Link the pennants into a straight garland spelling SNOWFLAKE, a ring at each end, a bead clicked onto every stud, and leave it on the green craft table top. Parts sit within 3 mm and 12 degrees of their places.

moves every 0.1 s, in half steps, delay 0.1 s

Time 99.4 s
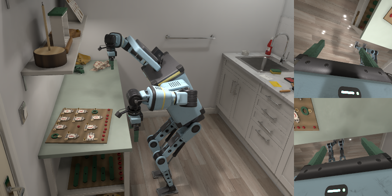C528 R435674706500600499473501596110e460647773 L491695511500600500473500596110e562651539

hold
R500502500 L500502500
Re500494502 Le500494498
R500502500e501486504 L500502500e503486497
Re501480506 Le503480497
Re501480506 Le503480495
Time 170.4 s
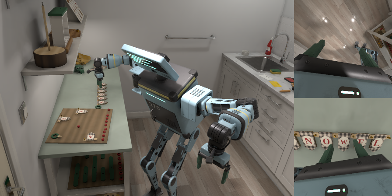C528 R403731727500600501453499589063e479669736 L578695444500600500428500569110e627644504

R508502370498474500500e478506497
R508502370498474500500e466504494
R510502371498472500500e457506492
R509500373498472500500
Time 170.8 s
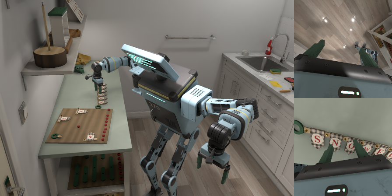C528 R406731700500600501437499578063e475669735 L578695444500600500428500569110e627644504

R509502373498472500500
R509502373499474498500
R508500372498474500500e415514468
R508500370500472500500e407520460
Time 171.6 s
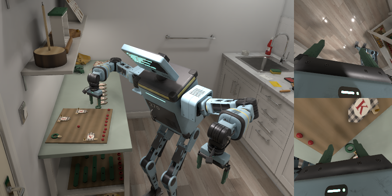C528 R411730645500600500412500547063e441674720 L578695444500600500428500569110e627644504

R510502371500472500500
R509500373500474500500
R509500373498474500500
R509500373498474500500e440514381
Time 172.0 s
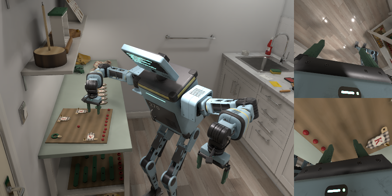C528 R414730618500600500404500528063e422680698 L578695444500600500428500569110e627644504

R510502371500472500500e448510371
R509500373500472500500e461510376
R511502375500474500500e474512377
R511498373498474501500e484506375
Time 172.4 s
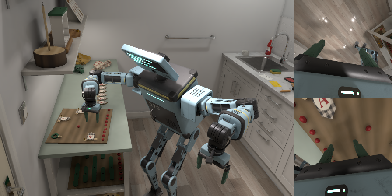C528 R417731591501600501400501508063e411683670 L578694444500600500428500569110e627644504

R510504381498474501500e495506384
R508508395500478500500e503506400
R506514421500484500500e506504421
R504522458498490501500
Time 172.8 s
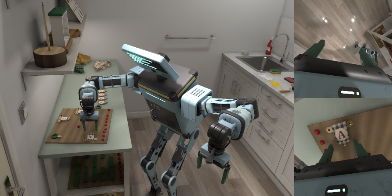C528 R420732567501600501400501491063e410684645 L578694444500600500428500569110e627644504

R499522485498496501500
R499512498
hold
hold
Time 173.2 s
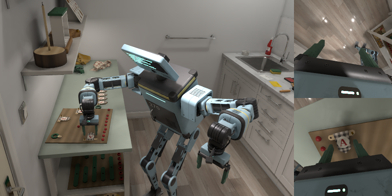C528 R420735563500600500401500488063e411685640 L578694444500600500428500569110e627644504

hold
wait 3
R500512502
R500524502
R500530502
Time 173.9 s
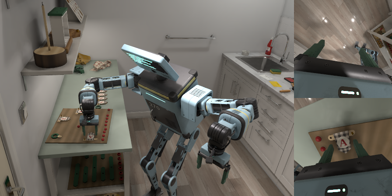C528 R420736563500600500401500488063e411686640 L578695444500600500428500569110e627644504

R498526500
R500516500
R500506500
hold
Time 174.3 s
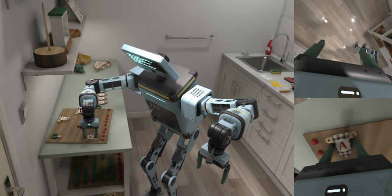C528 R420741564500600500401500488063e411688640 L578695444500600500428500569110e627644504

hold
R500500500500500500460
R500500500500500500460
R500500500500500500460
